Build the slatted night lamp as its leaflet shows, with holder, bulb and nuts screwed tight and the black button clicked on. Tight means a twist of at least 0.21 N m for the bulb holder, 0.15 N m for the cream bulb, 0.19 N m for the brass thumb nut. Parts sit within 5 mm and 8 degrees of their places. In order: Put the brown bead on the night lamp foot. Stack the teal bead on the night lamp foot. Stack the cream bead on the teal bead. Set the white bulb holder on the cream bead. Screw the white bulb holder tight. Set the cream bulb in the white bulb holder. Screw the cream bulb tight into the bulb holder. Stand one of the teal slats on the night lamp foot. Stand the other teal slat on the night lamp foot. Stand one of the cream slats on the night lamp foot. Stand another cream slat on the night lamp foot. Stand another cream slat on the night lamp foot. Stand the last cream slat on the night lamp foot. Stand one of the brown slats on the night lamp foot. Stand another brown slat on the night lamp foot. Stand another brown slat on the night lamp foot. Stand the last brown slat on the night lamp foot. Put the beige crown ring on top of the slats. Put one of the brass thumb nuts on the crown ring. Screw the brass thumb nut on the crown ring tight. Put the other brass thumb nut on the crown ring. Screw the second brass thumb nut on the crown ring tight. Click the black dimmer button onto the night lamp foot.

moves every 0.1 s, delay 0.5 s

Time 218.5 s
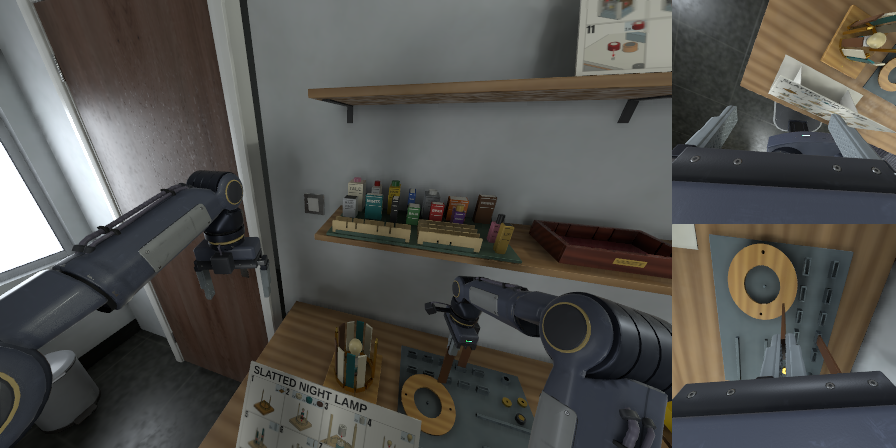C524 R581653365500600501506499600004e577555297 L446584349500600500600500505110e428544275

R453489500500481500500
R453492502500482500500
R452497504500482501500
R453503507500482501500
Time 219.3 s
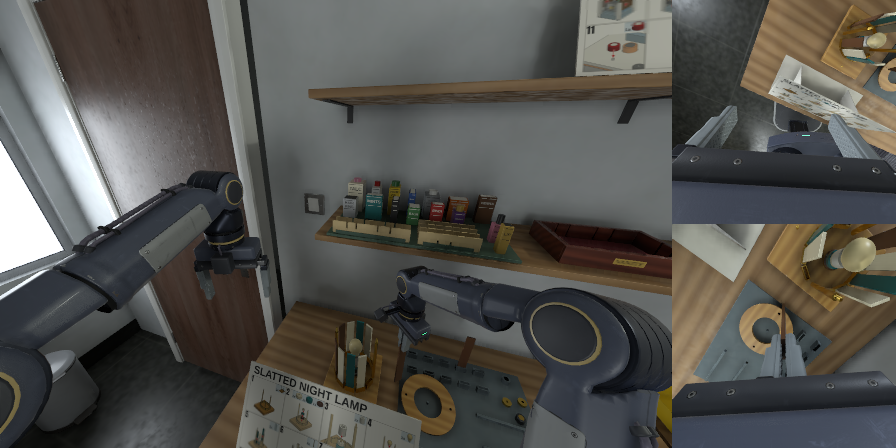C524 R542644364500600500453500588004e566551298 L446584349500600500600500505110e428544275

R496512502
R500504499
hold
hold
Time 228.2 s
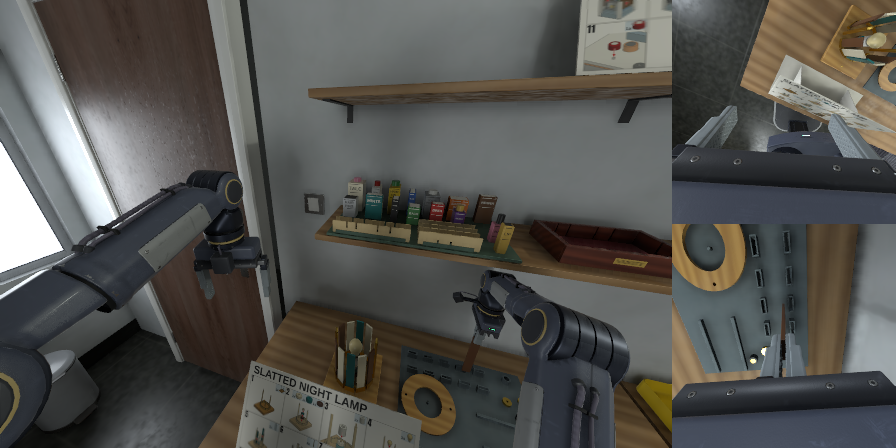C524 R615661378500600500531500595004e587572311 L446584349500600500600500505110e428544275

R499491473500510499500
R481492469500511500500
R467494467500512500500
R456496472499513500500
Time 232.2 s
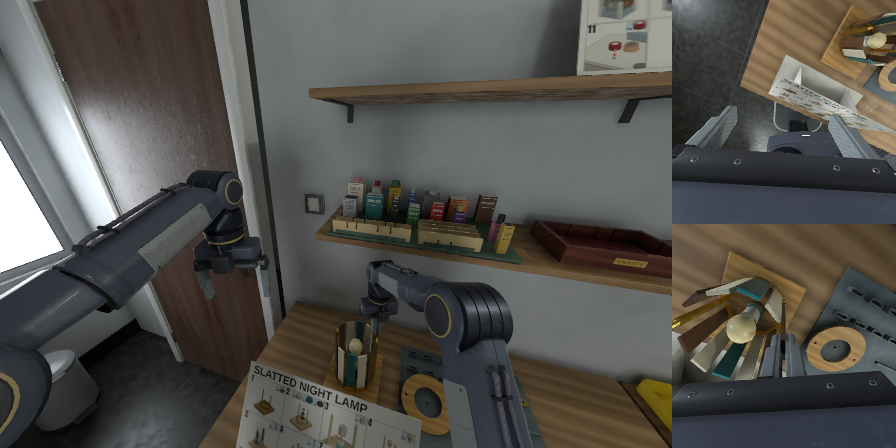C524 R532655386500600500598500521004e547563316 L446584349500600500600500505110e428544275

R500505499
R500505499501501500500
R501505499
R500504499
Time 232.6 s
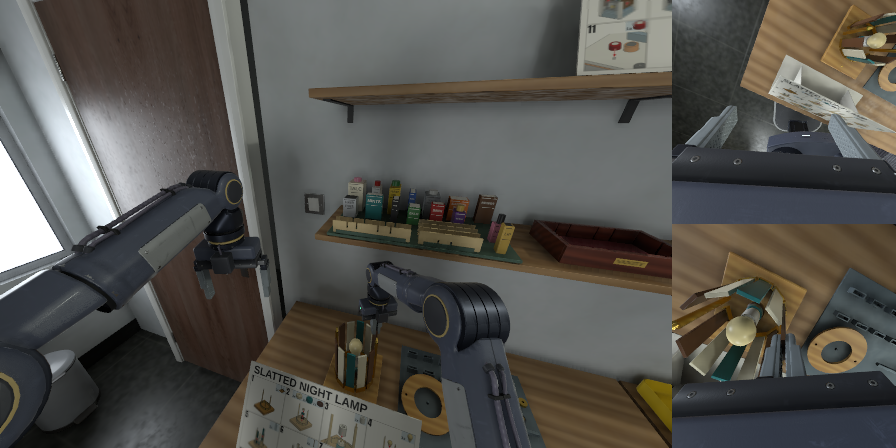C524 R532657386500600500598500521004e547564316 L446584349500600500600500505110e428544275

R500505500
R500505500
R500505499
R500504499
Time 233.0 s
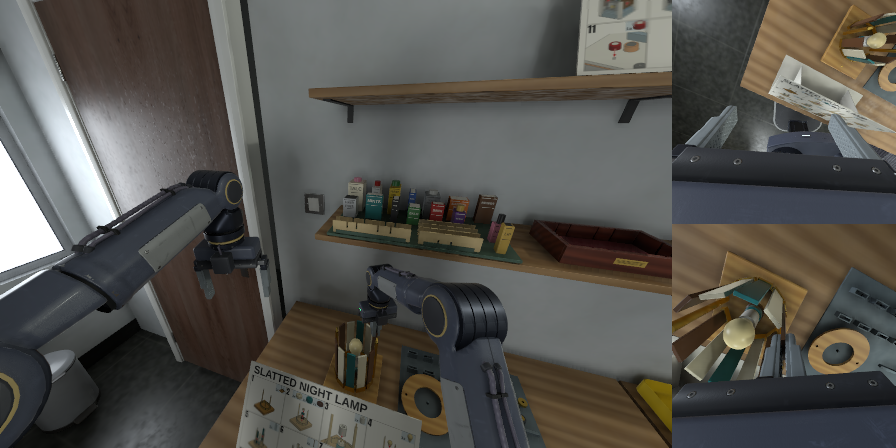C524 R532659386500600500598500520004e546565317 L446584349500600500600500505110e428544275

hold
hold
hold
R501500499500500500515
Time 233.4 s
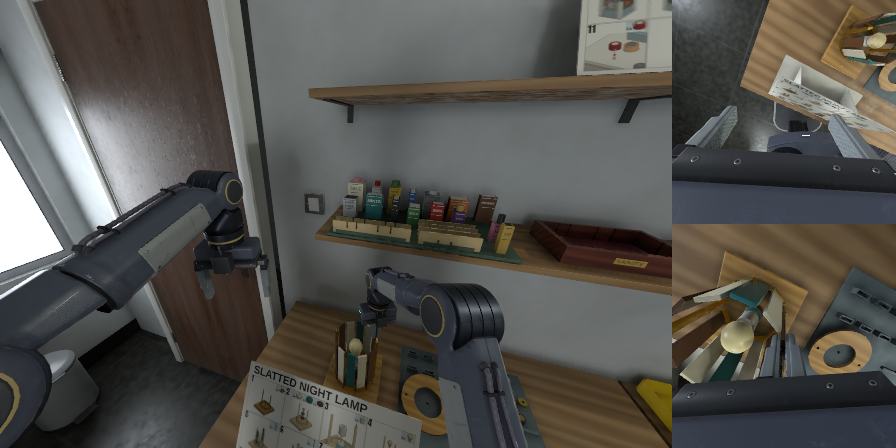C524 R531661386500600500598500520004e546566318 L446584349500600500600500505110e428544275

R501500499500500500513
hold
R500499499
hold
hold
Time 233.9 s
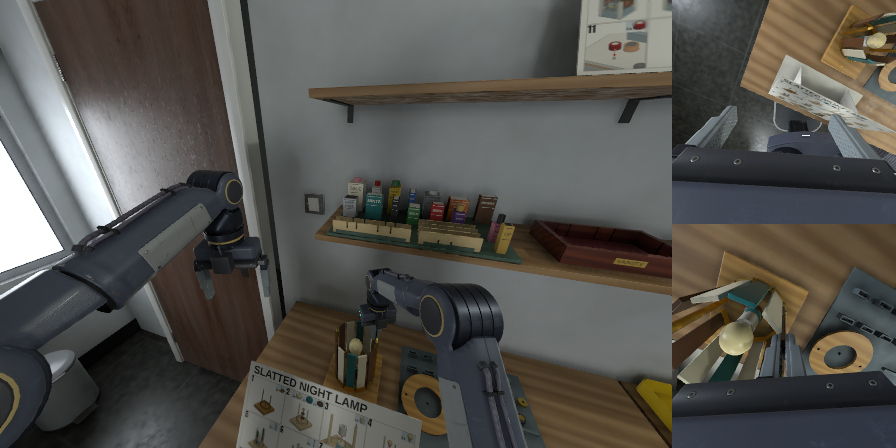C524 R531662386500600500598500520004e546566318 L446584349500600500600500505110e428544275

R500492499
R500480499
R494473498501499500534
R485475497502497500500
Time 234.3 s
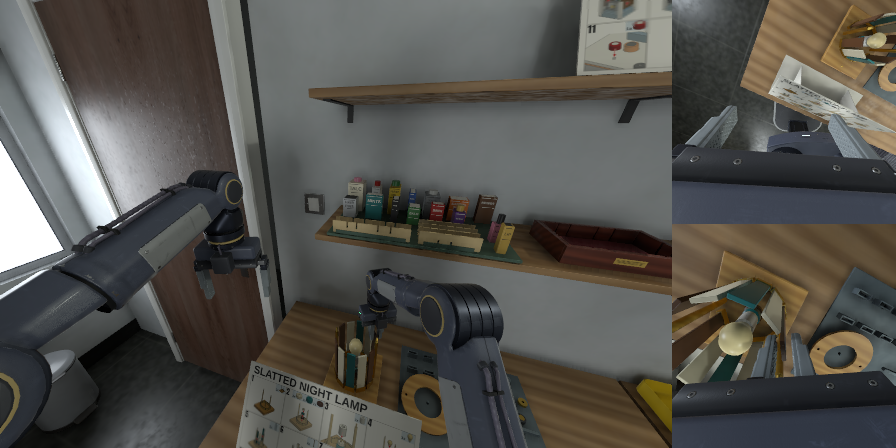C524 R531662386500600500598500520017e546566318 L446584349500600500600500505110e428544275

R476481492502496499500
R470486486502497499500e484489488
R474491478502497499500
R485493471
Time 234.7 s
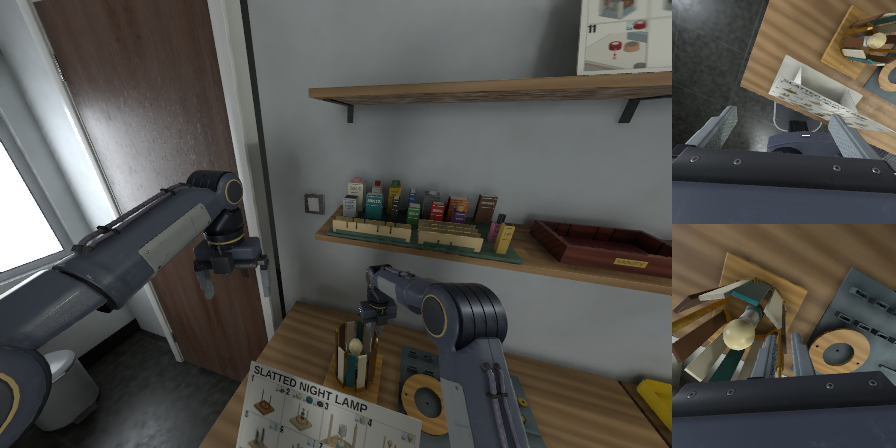C524 R531655386500600501598500521017e546563316 L446584349500600500600500505110e428544275

R500497466502500500500
R516502463503500500500
R527510463503500499500
R534518469503500499500
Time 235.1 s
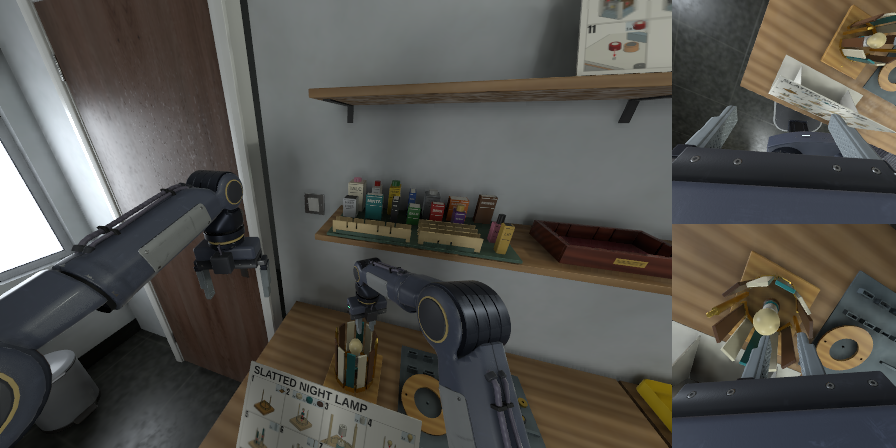C524 R520649380501600504597498525045e542558310 L446584349500600500600500505110e428544275

R536528478503501499500
R536536486502502499500
R534541491502503499500
R532543494501503499500
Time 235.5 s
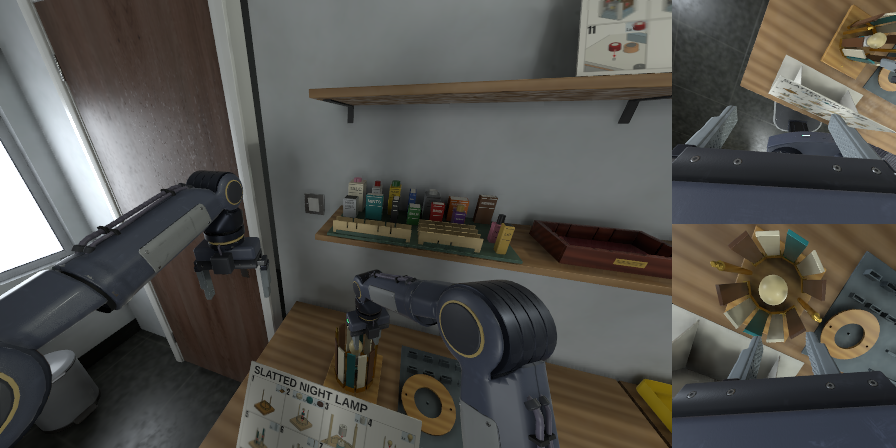C524 R526652364502600508597496526051e546550299 L446584349500600500600500505110e428544275

R531544494
R531544493500501500500
R529542492
R526540491
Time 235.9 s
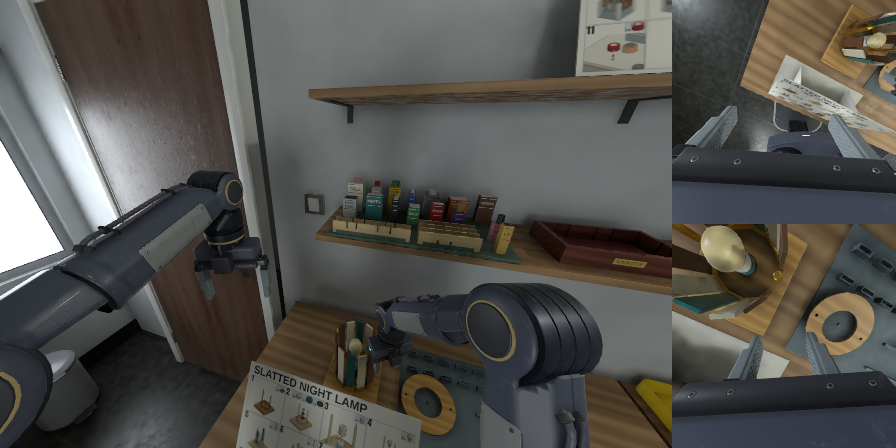C524 R539665359504599511597494523051e551550300 L446584349500600500600500505110e428544275

R520535493
R513530496
R505519498500501500500
R501508498
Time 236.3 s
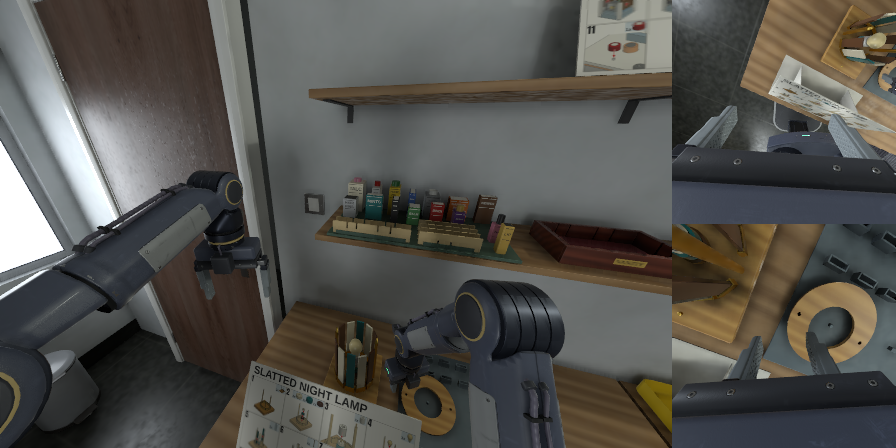C524 R552684357504599511598494521051e555558310 L446584349500600500600500505110e428544275

R500501499
hold
hold
hold
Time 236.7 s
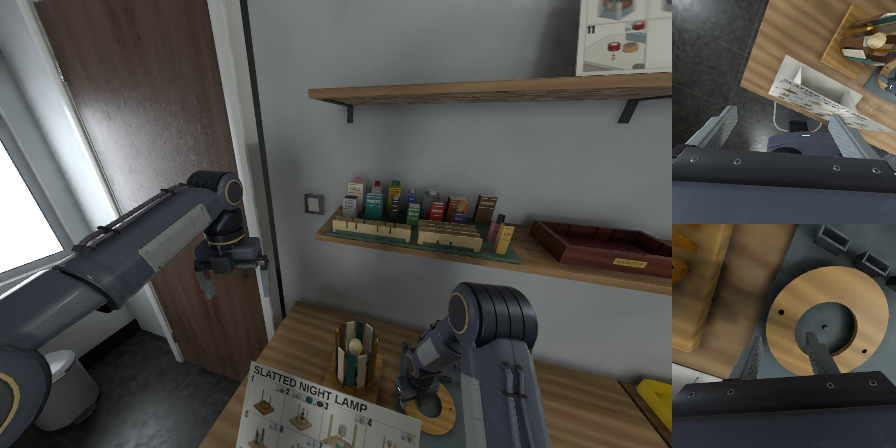C524 R558697355504599511598494521051e557566318 L446584349500600500600500505110e428544275

hold
R499499500
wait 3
R499509499
R497517498501500500478
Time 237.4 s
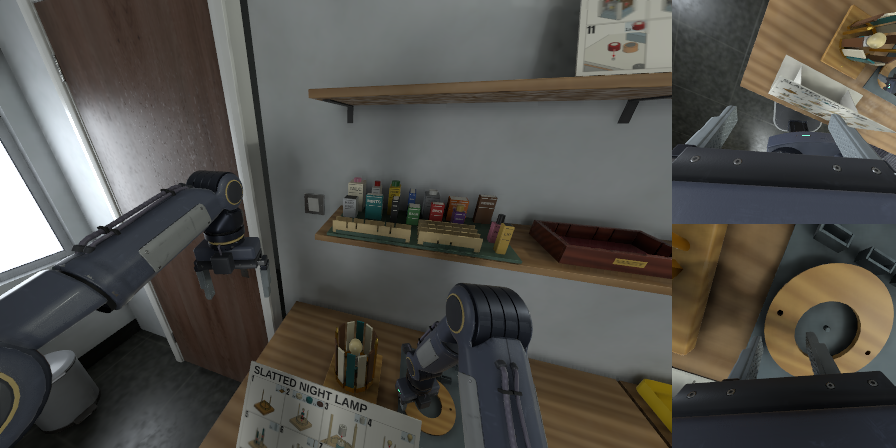C524 R558697355504599511598494520051e557567318 L446584349500600500600500505110e428544275

R498514498
hold
R500500499
hold
hold
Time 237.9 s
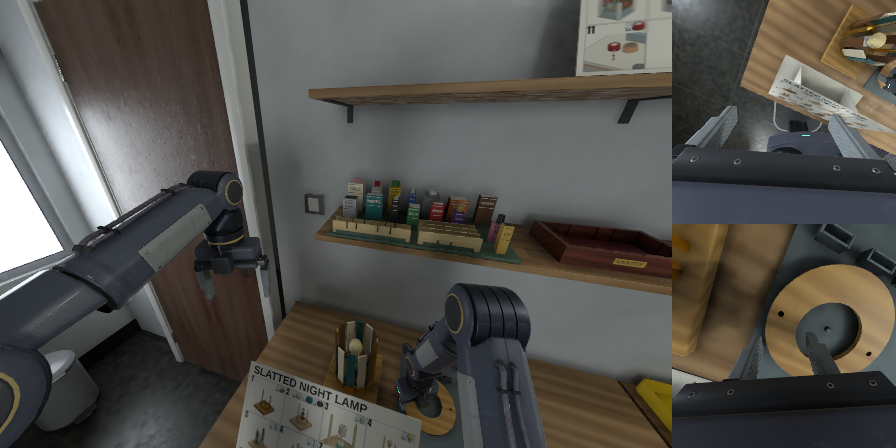C524 R557700355504599511598494520051e556569321 L446584349500600500600500505110e428544275

hold
hold
R499484499499501500500
R498467500
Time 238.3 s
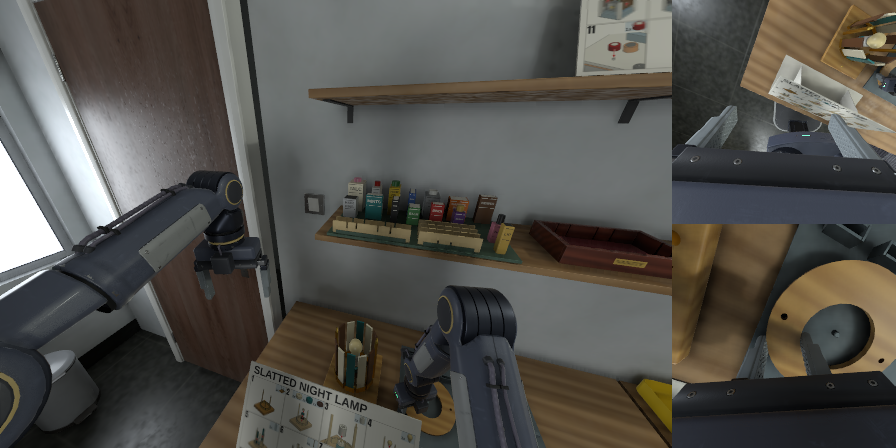C524 R557702355504599512598494520038e555570321 L446584349500600500600500505110e428544275

R492455501498502501500
R486449502497502501500
R481446503497501501500
R479447504497500501500
R478447504497500501500
R478448505497500501500
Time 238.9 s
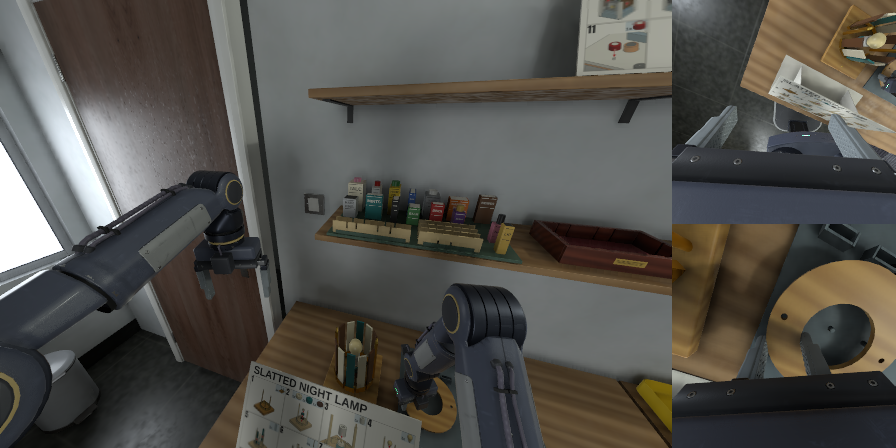C524 R556694355504599511598494519038e556562314 L446584349500600500600500505110e428544275

R476450505497500501500
R472451506497500501500
R466458510497500501500
R461467515
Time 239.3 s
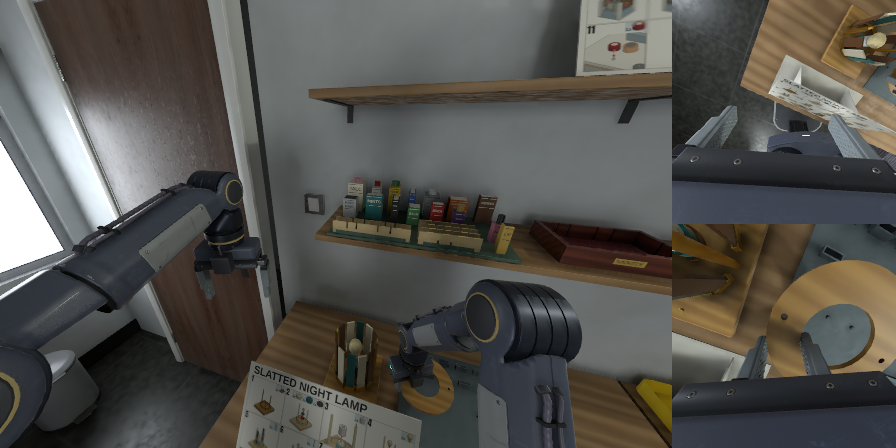C524 R548671357502600506598497518038e556552302 L446584349500600500600500505110e428544275

R456475520499499501500
R453481524
R453488525500498500500
R454495526500498500500
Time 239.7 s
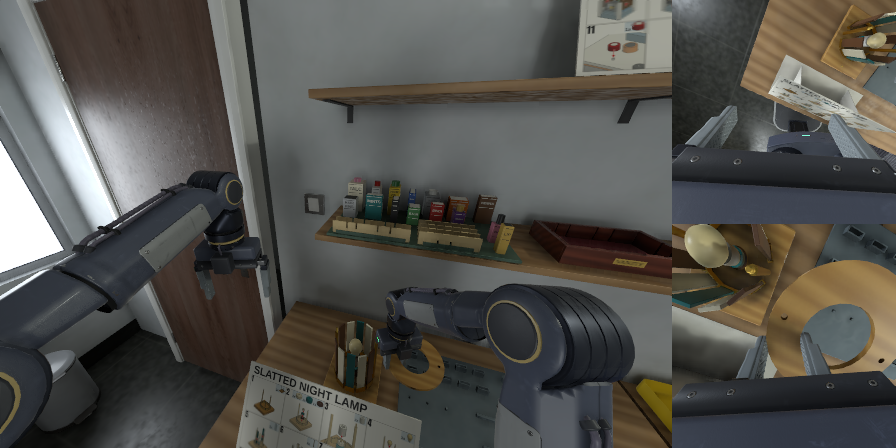C524 R537651359501600502598499518038e554548296 L446584349500600500600500505110e428544275

R459506524
R467516520501499500500
R478522513
R489521506
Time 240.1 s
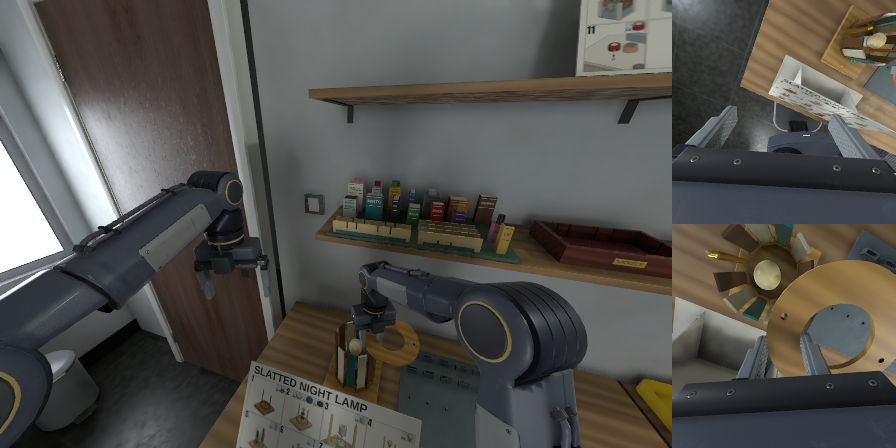C524 R519641368500600500598500519038e544552302 L446584349500600500600500505110e428544275

R497513502
R500504500
hold
hold
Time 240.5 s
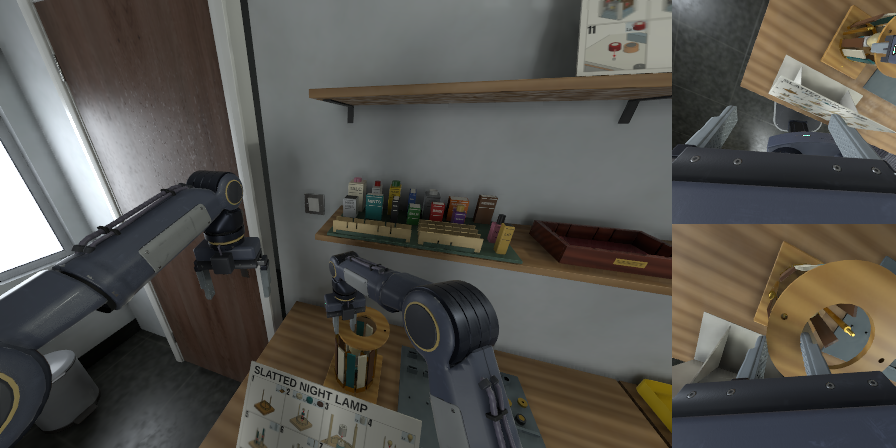C524 R503645378500600500598500521038e534561311 L446584349500600500600500505110e428544275

hold
hold
R502499498
hold
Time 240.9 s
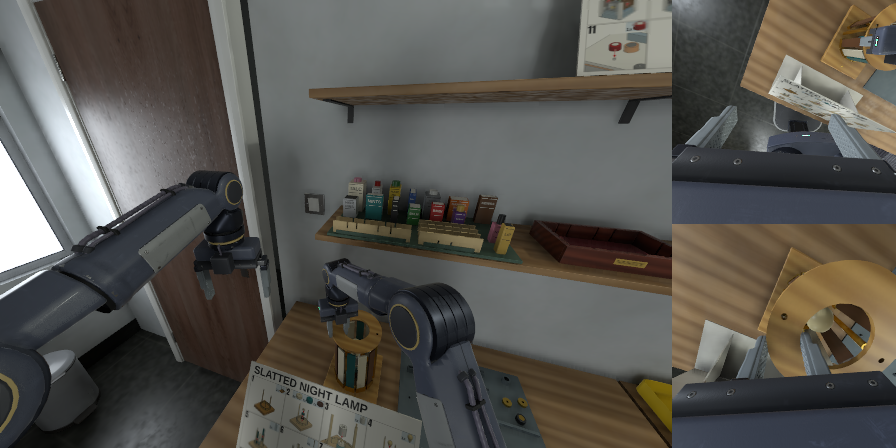C524 R501649379500600500598500521038e533562313 L446584349500600500600500505110e428544275

R501499499
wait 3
R501500498
R500501497
R500503498500499500500
R500504499
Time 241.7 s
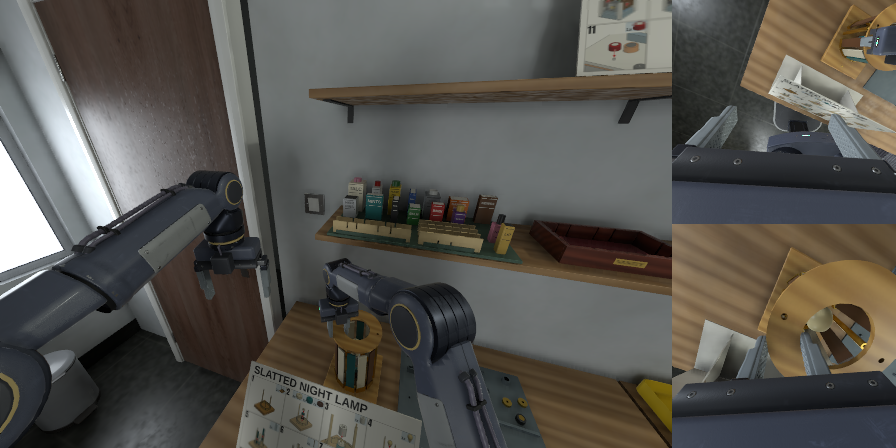C524 R501649379500600500598500521038e533562313 L446584349500600500600500505110e428544275

R501505499
R501504499
R501504499
R500504499
R500505499
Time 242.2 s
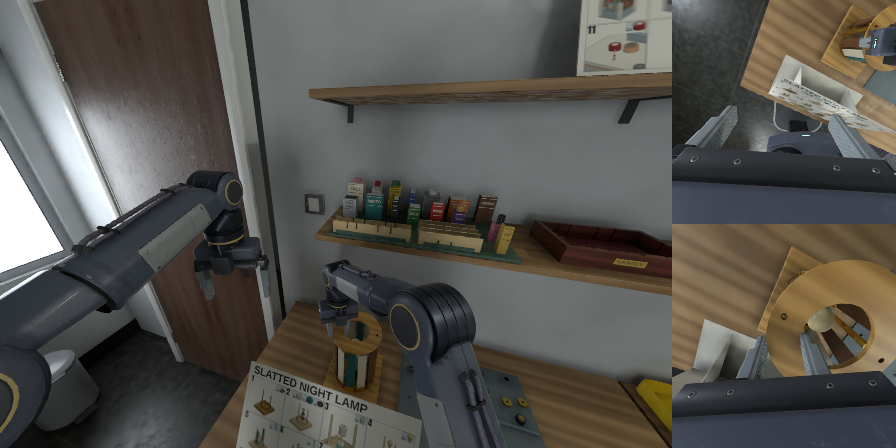C524 R501651379500600500598500522038e533563313 L446584349500600500600500505110e428544275

R500504499
R501504499
R501504499
R501504499
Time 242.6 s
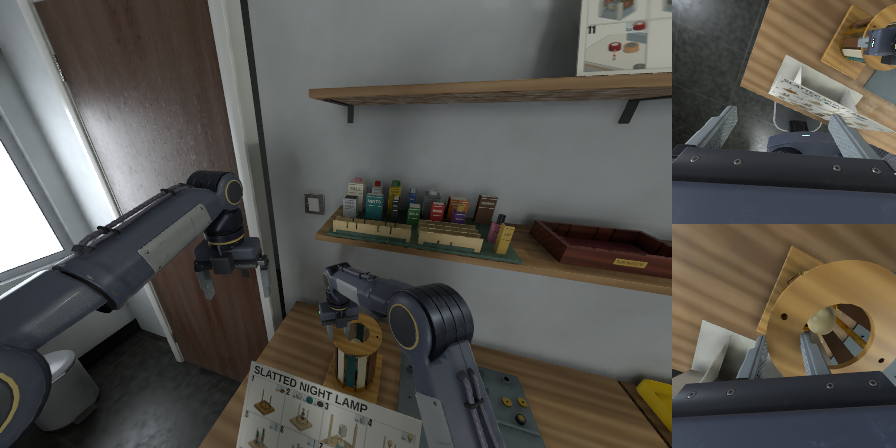C524 R501653379500600500598500522038e532563314 L446584349500600500600500505110e428544275

R500504499
hold
hold
R501499499
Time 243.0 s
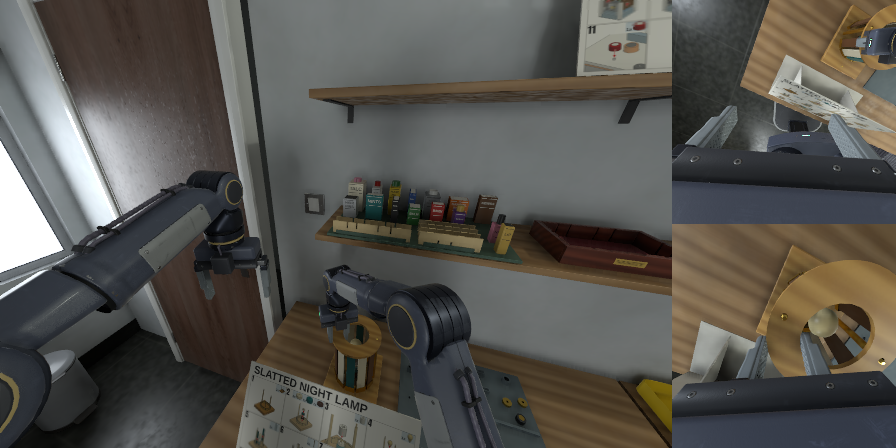C524 R501655379500600500598500522038e532564314 L446584349500600500600500505110e428544275

hold
R501499499500500500514
R501499499500500500512
hold
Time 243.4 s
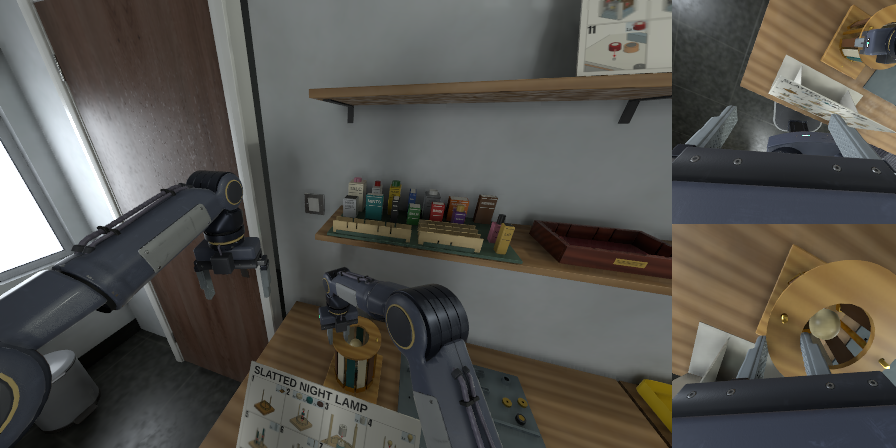C524 R501657379500600500598500522038e532564315 L446584349500600500600500505110e428544275

hold
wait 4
R500498498
R502489498
R506478497500498500487
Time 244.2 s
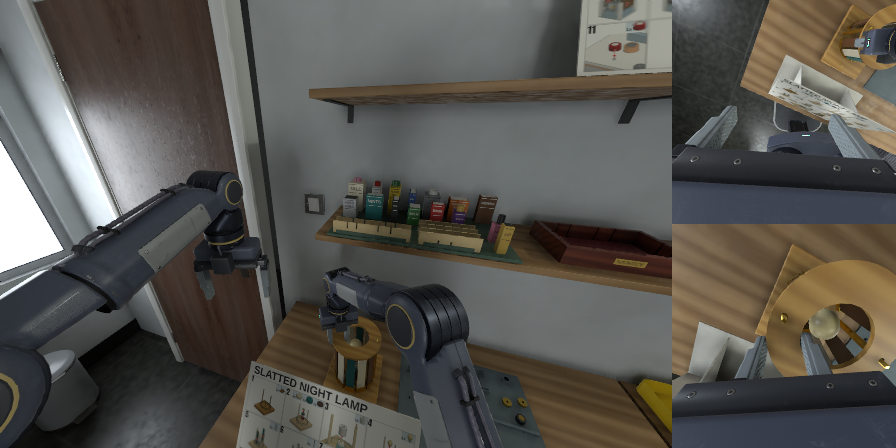C524 R501657379500600500598500522050e532564315 L446584349500600500600500505110e428544275

R517474495500496500500
R530477492500494500500
R542486490500493500500
R550493489500493500500
R553501489500492500500
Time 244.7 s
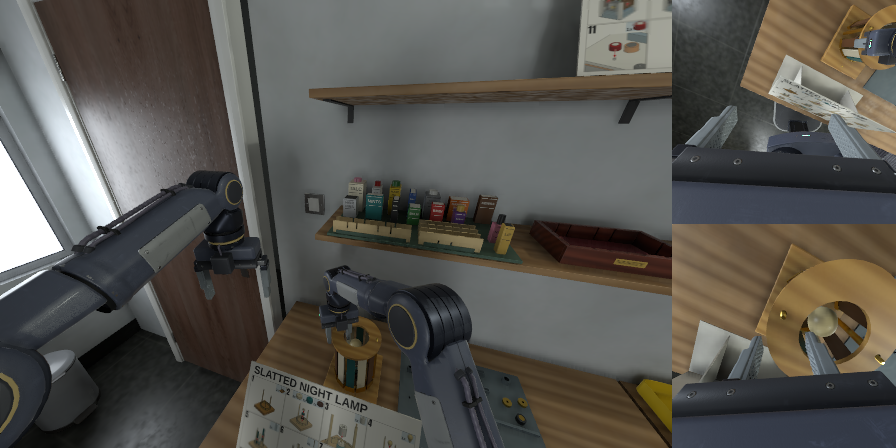C524 R502652378500600500597500523050e533563313 L446584349500600500600500505110e428544275

R553506490500492500500
R553510491500492500500
R552512492500492500500
R552514492500492499500e520501497
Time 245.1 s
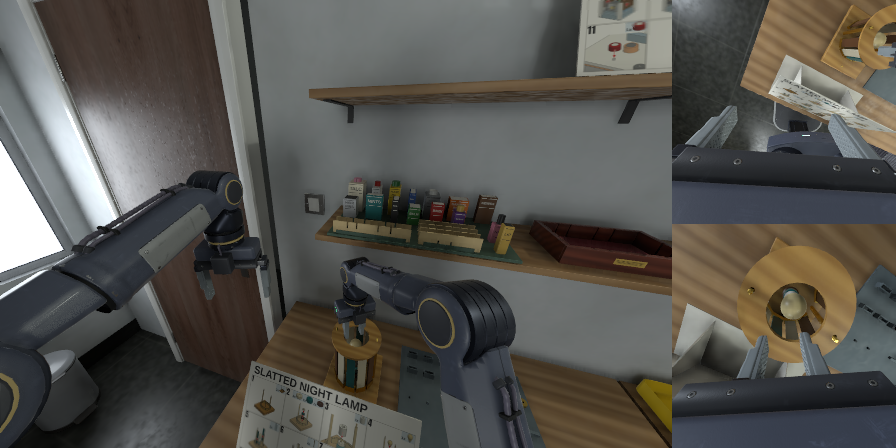C524 R518646375500600500595500532037e544556307 L446584349500600500600500505110e428544275

R553516492500492499500
R552516493500493500500
R551517493500493500500
R550518492500492500500
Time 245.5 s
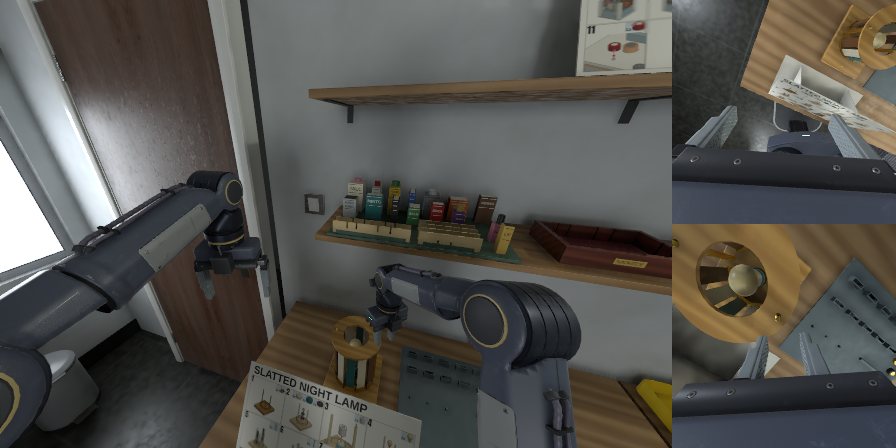C524 R540650371499600501590500543037e557554304 L446584349500600500600500505110e428544275

R551519492500492500500
R550519492500492499500
R551519492500492499500
R549519492500492500500
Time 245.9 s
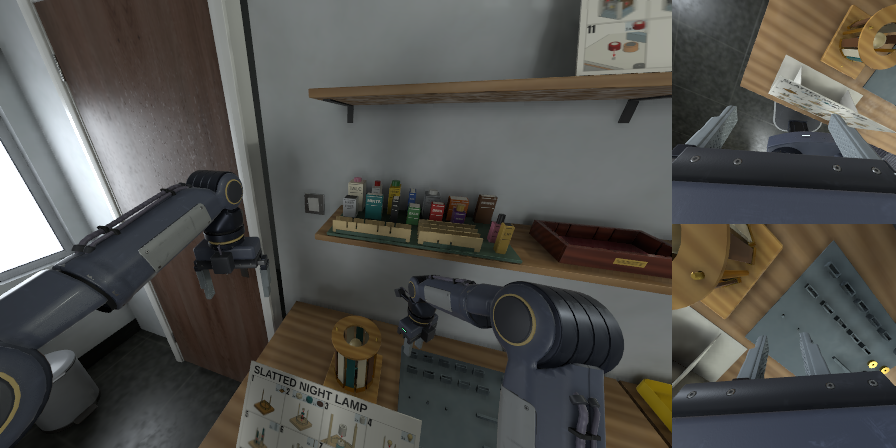C524 R562657369500600500585500553037e566555303 L446584349500600500600500505110e428544275

R550519492500493500500
R550519492500493500500
R550519492501492499500
R550520492501492499500
